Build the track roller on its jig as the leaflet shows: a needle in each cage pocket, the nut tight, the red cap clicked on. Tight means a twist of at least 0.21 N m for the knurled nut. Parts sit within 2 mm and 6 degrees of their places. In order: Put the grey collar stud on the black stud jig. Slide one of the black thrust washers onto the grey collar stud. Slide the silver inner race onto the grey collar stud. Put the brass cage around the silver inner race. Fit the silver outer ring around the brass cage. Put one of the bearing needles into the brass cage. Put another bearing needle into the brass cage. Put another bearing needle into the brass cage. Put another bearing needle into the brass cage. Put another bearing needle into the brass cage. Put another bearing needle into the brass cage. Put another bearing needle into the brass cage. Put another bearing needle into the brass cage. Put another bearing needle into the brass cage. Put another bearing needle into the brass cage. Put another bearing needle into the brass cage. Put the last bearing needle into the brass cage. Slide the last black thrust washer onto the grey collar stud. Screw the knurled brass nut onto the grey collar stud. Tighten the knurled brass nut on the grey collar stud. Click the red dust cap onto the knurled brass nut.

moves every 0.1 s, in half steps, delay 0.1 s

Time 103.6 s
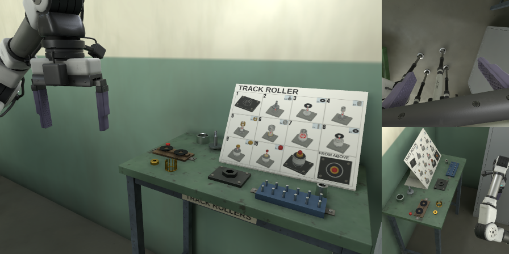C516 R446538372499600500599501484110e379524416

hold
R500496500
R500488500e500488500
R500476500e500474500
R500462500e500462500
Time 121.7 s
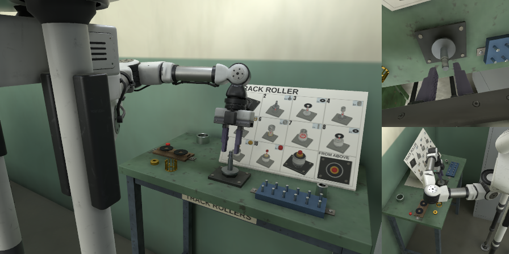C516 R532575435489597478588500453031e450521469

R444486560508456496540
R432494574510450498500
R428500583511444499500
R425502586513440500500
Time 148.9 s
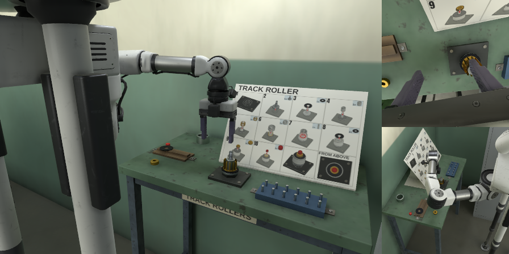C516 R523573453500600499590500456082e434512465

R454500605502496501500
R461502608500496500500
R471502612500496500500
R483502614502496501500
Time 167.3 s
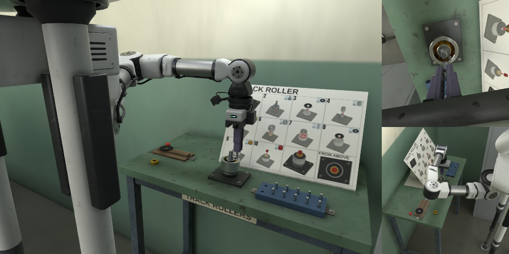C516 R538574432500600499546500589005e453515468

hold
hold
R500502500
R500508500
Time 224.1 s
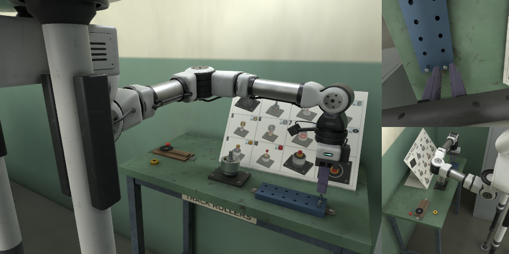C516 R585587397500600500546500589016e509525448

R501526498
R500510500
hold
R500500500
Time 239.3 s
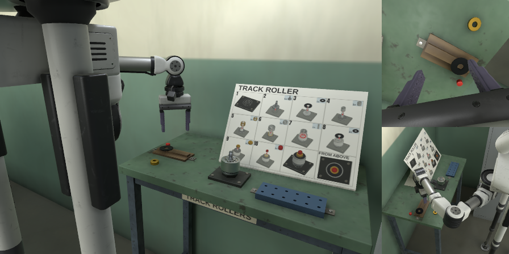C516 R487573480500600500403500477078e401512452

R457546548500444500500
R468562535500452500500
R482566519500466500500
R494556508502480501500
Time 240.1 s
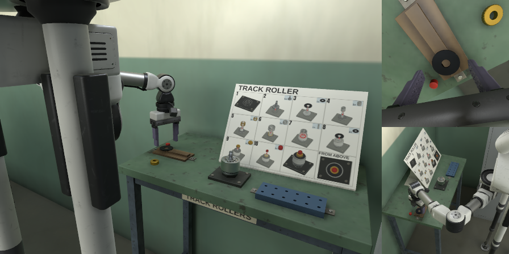C516 R479589489500600500422500438078e397518451

R501520498
R502538494500500500463e500524506
R502534494e499524504
R501514498
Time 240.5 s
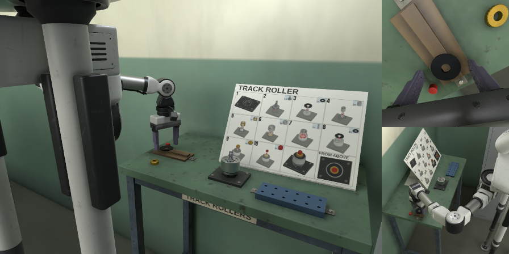C516 R479593489500600500422500438078e397520451

hold
hold
hold
hold
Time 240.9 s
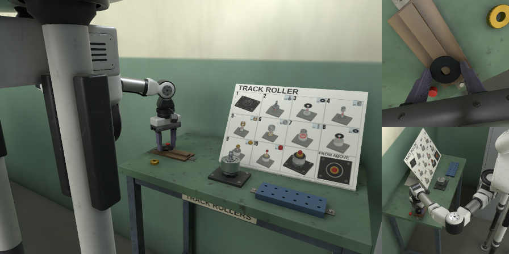C516 R479595489500600500422500438051e397521451

hold
R500472500
R501442498
R505416494
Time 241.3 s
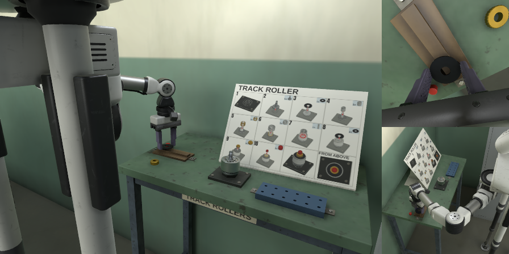C516 R479593489500600500422500438051e397520451

R514406483
R538416464500502500500
R559438445500504500500
R575466430
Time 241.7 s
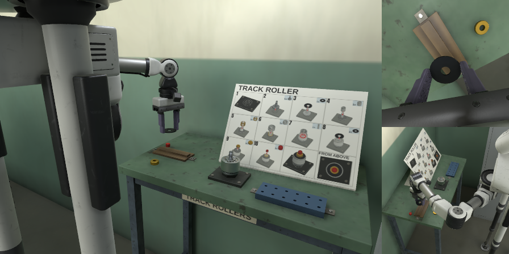C516 R484574484500600501421500438051e399511449

R580486424498504499500
R584498419498504499500
R584500419500504500500e565496534
R584500419500504500500e570524544
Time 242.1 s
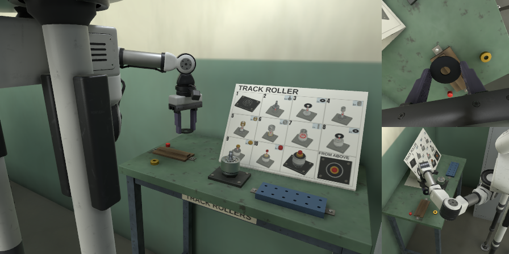C516 R501571468500600501420500440051e409506454

R584500419498504499500e576526543
R583500421498504499500e587506534
R583500421e594488525
R583504421500504500500e597486519
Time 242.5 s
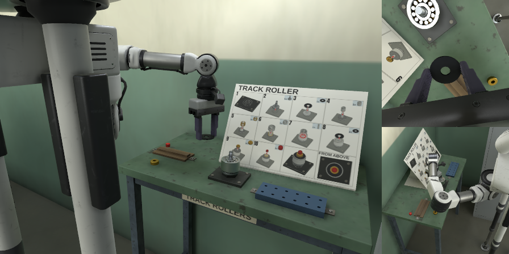C516 R517571451500600500418500443051e425508462

R579506425498504499500e598494514
R562512442
R541518461498502499500
R518514481
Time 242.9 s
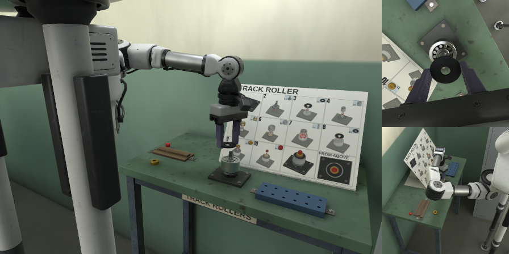C516 R531572438500600500417500444051e444506465

R505506494
R500500500
hold
R500500500
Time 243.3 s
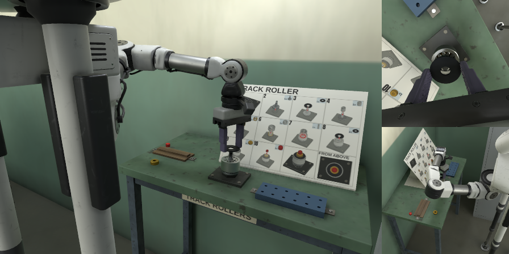C516 R533574435500600500417500445051e447507465

R500508500
R499518502
R499528502
R500532500
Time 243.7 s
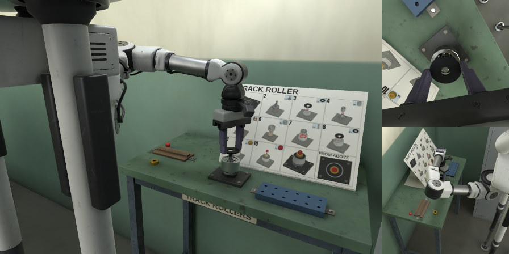C516 R533577436500600500417500445051e447508466

R501528498
R500520500
R500510500
R500504500500500500515
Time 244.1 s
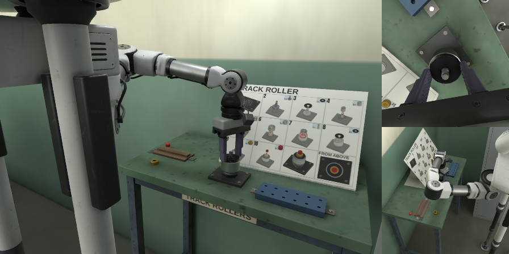C516 R533582436500600500417500445051e448510466

hold
hold
R500500500
hold
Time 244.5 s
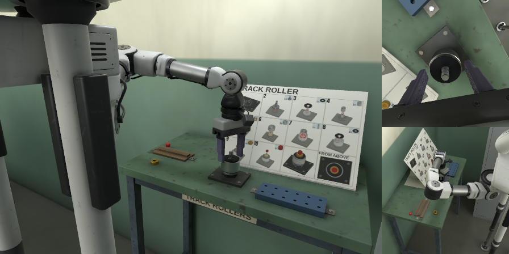C516 R533582436500600500417500445066e448510466

hold
hold
hold
R500476500
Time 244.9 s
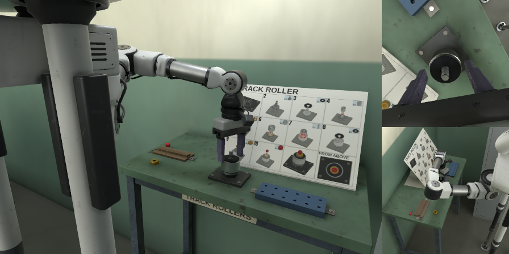C516 R533582436500600500417500445066e448510466

R496454502500500500486
R482450509
R463466516500498500500
R436480527
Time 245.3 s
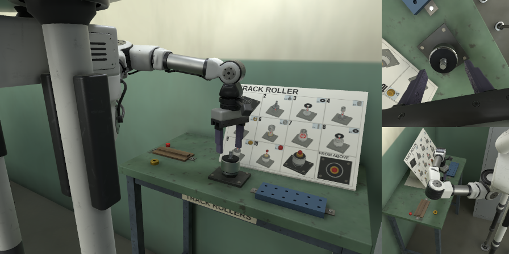C516 R531574437500600500417500445066e446507465

R411490537502496501500e398504485
R396496543
R394498544500496500500
R393500546500496500500
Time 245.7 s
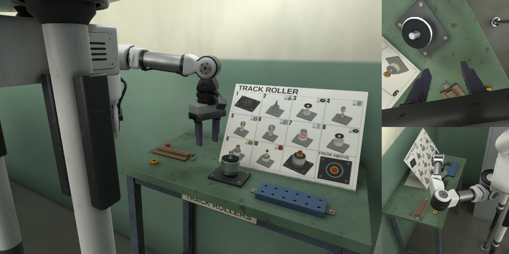C516 R513572444500600500418500443052e426507462

R392502545500496500500
R392502545500496503500e390522444
R393502543500496503500
R396512543500496500500
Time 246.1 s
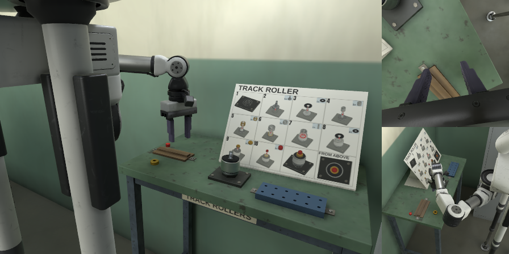C516 R491573454500600500420500440052e402510452

R400528541500496500500
R422554534500496500500
R447572523500496503500
R474576512
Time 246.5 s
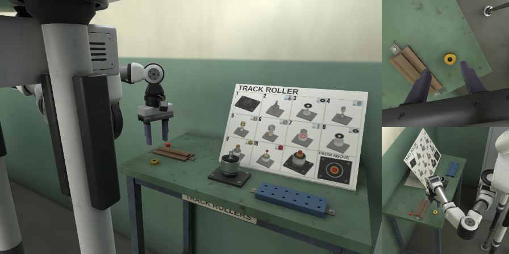C516 R473580462501600500421501438052e385517439

R492562504
R500536500
hold
R501502498
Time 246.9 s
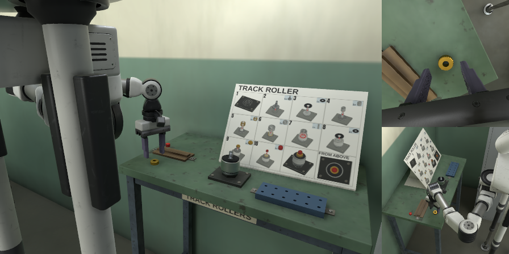C516 R470591463500600500422500438052e383522439

hold
R500502500
R500514500
R501528498
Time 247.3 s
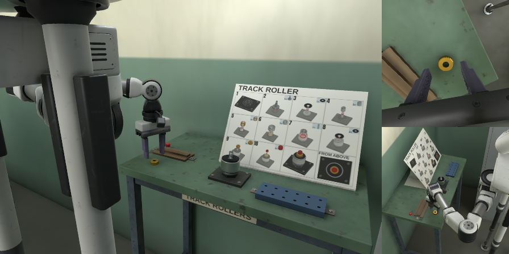C516 R471591463500600500422500438052e383522439

R501532498e499522504
R500528500
R500516500
hold
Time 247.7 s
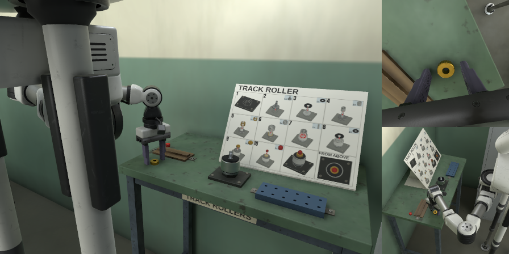C516 R471597462499600500422500438052e383526440

hold
R500500500500500500465
hold
hold
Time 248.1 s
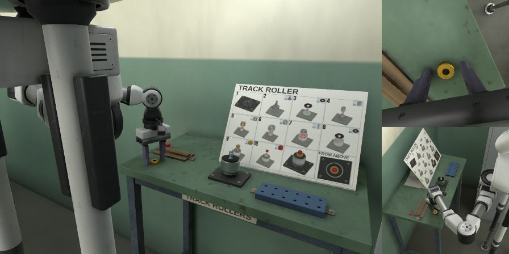C516 R471598462499600500422500438052e383526440

hold
hold
hold
hold
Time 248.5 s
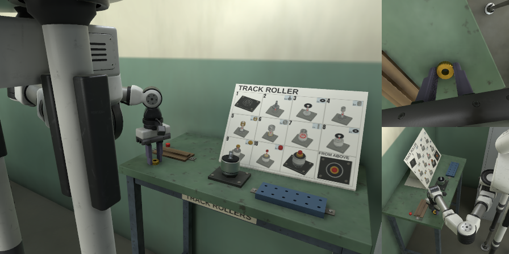C516 R471598462499600500422500438028e383526440

hold
R500474500
R500446500
R501420498
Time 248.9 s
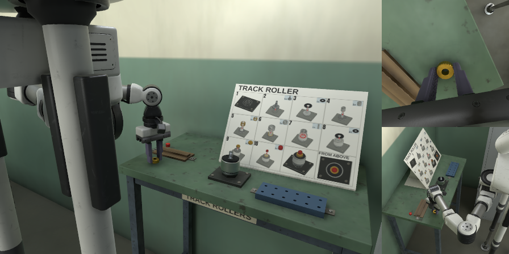C516 R471596462500600500422500437028e383525439

R505410497
R525408489
R548416480
R574442471
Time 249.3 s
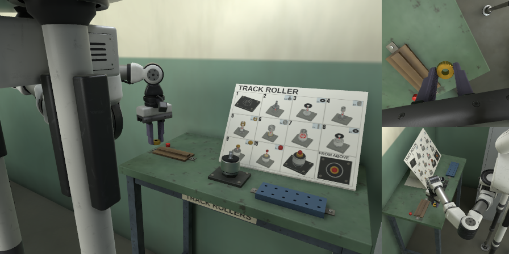C516 R474576461500600500422500438028e384516438

R592468462498500499500e573472559
R603488459e586480565
R604496457e596480563
R604500457e604480556
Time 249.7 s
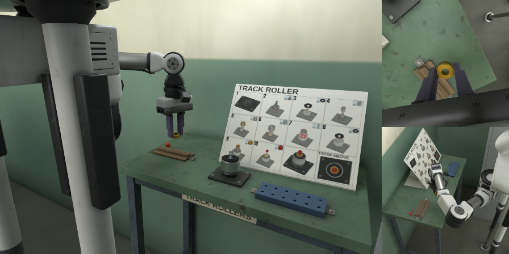C516 R493570453500600500422500437028e399509449

R604500457e609480550
R606500458e613484543
R604500457
R601504457
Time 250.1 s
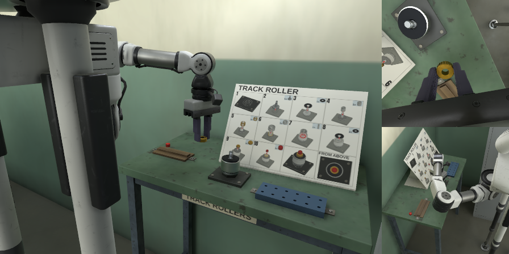C516 R514570444499600500422500437028e422505460

R596506461
R574514471
R548520480
R522516492
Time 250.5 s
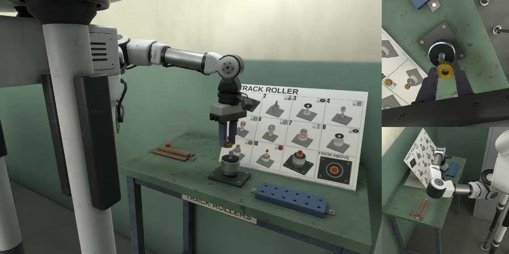C516 R531572437499600500422500437028e444503464

hold
R500500500
hold
hold
